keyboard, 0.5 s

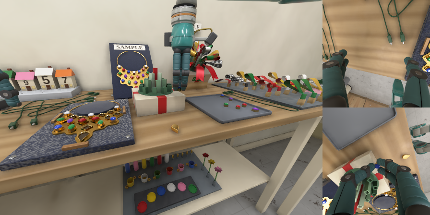R 54 68 341, 0 100 0, -12 0 -99, 3, tips 0 -11 146, 12 9 147, -12 10 147. L -385 60 210, -24 97 -7, 92 26 29, 126, tips 0 75 145, 12 -74 147, -12 -74 147. Base. Head -16 23. Camera 1010, 0 38 92, 100 0 0

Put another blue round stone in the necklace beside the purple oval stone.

R> a107 f3 s41 e4 x3
